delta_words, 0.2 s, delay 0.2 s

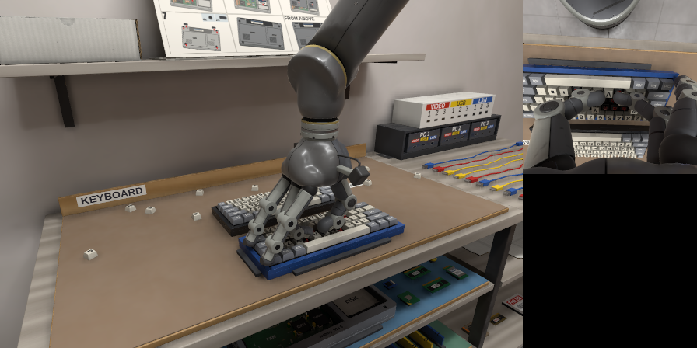R 89 305 519, 0 100 0, -89 -1 -45, 12, tips 0 -20 158, 30 111 167, 0 16 161, -30 112 166. Base. Camera 352, -1 35 94, 100 2 0

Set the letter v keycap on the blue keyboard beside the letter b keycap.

R up 3 tipleft 1 open 25t500487500i500508494m500515499r500506495 B500500500
